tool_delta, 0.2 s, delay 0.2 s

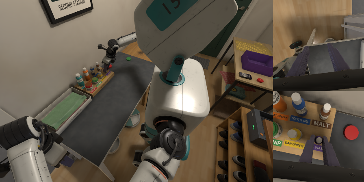R -223 661 800, -35 93 14, 37 0 93, 21. L -256 549 116, 0 100 0, -89 0 45, 52. Base. Camera 728, 4 75 66, 100 -5 0

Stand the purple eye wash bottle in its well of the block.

R497500509500500500480 B500500500
